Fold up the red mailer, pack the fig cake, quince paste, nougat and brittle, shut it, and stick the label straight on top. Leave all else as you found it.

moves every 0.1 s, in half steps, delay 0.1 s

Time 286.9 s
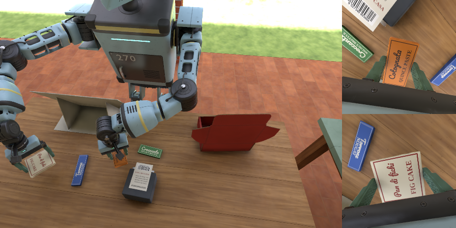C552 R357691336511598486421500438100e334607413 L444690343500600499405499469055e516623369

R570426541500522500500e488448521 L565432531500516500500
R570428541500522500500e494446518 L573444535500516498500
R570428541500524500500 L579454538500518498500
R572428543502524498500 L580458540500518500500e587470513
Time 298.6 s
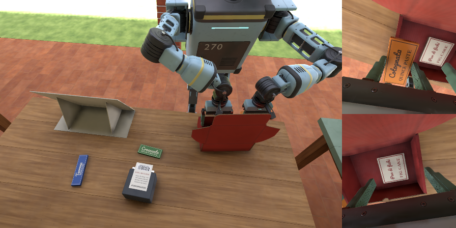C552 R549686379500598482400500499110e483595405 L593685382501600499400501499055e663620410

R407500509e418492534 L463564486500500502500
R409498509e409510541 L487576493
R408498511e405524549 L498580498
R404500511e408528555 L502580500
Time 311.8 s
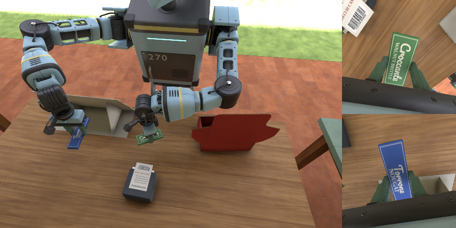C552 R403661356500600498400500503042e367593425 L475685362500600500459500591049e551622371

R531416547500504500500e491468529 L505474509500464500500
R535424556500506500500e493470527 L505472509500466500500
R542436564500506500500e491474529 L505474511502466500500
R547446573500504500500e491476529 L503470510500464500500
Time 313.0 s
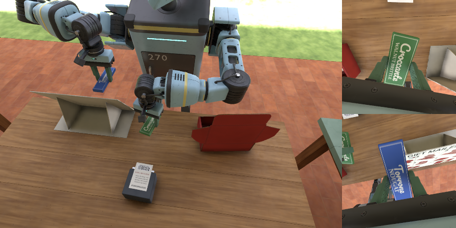C552 R430630398499600496401499513042e364579440 L477667368500600500405500532049e554614370

L503476508500466500500
L503484506500480498500
hold
L500500500500500500500
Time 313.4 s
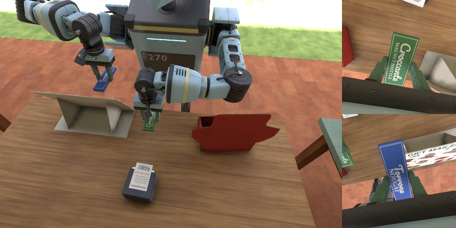C552 R430630398499600496401500513042e364579440 L478663370500600500401500513049e554612370

hold
hold
B499502501
B497506502
B494511503
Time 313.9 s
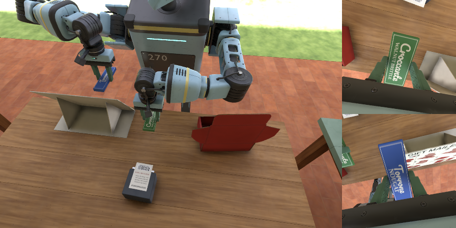C552 R430630398499600496401500513042e366579440 L478663370500600500401500513049e556612371

B492516504
B490520506
B488523507
B487526508
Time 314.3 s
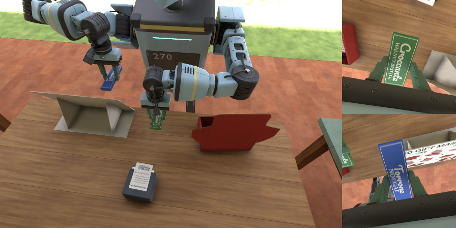C552 R440630400499600496401500511042e375579441 L488663372500600500401500511049e566612375

B485529508
B484532509
B483534510
B482536510
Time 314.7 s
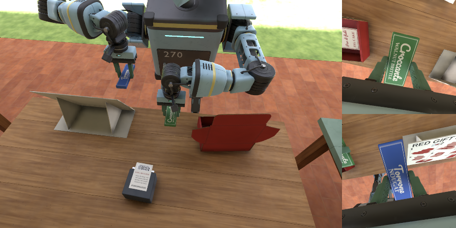C552 R453630403500600496400500509042e386579442 L502663376500600500400500509049e579612380

B481536511
B482536511
B482536511
B482536510
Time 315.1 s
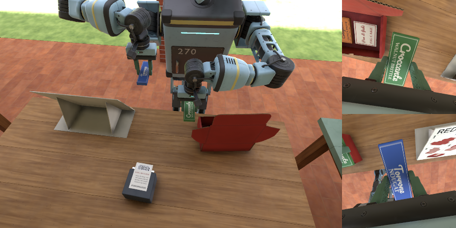C552 R475630408500600496400500505042e409578445 L525663383500600500400500505049e604612391

B482534510
B483533510
B484531509
B486528508
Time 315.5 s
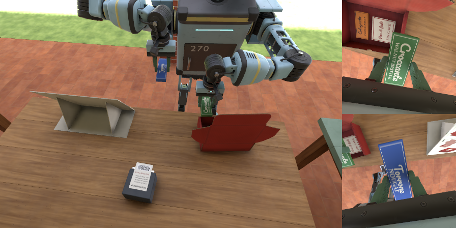C552 R493630413500600496400500502042e425578448 L544663390500600500400500502049e622612400

B488524507
B490520506
B492517505
B494513504
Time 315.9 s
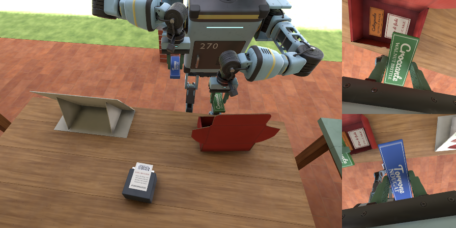C552 R504630416500600496400500500042e434578450 L555663394500600500400500500049e631612405

B496508502
B498504501
hold
hold
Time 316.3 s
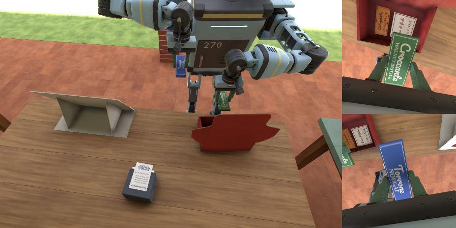C552 R509630418500600496400500499042e438578451 L560663396500600500400500500049e636612407

hold
hold
R501520488500484500500 L501534474
R501542474500470500500 L501570446
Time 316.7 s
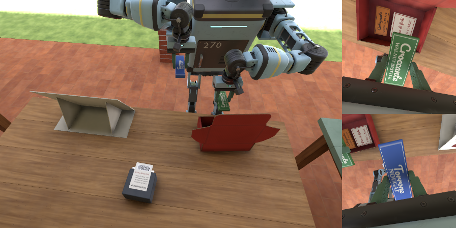C552 R509630418500600496400500499042e438579451 L560663396500600500400500500049e636612407

R501552466502466500500 L502584436
R501550466500464502500 L502580436
R501550470500464500500 L501582448498498502500
R501548472500464500500 L502584462e483538504
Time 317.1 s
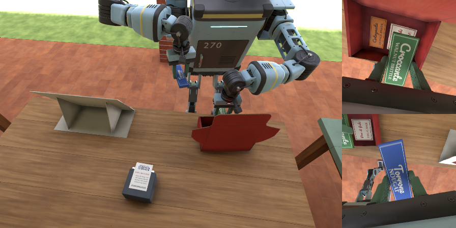C552 R509642410500600497404499471041e439585444 L560682382500600501400500499049e632624408

R501550470500464500500 L500586478e485536507
R501548468500466500500 L499582492
R501550468500466500500e512514479 L500584498
R501550468500464502500 L500578500
